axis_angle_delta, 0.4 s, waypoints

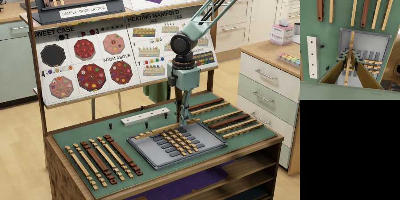R 666 439 74, 0 0 -100, -100 0 0, 11. Base. Camera -620 1306 950, 78 -44 -45, -49 -87 0

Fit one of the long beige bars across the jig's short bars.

position: 0.0 0.0 -0.2; rotation: -0.88 -0.47 -0.02 0.1; gripper: 0.0
base: 0.0 0.0 0.0
